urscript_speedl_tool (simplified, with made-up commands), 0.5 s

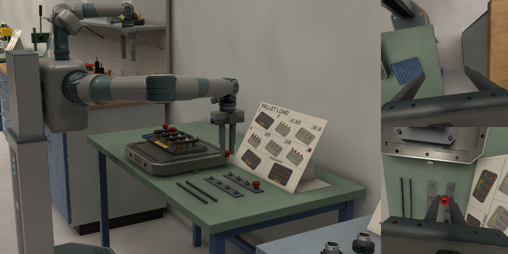R 144 586 1972, 0 100 0, 90 0 44, 29. L -344 309 2863, 0 100 0, -47 0 88, 128. Base. Camera 703, 0 24 97, 100 0 0

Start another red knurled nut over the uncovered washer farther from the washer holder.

right: speedl(in_tool([0.177, -0.041, -0.060, -0.01, 0.01, -0.71]), a=5)
right: rq_move(255)
left: speedl(in_tool([0.000, 0.001, 0.000, 0.00, 0.00, 0.00]), a=5)
left: rq_move(0)
set_base([0.000, 0.000, 0.000])
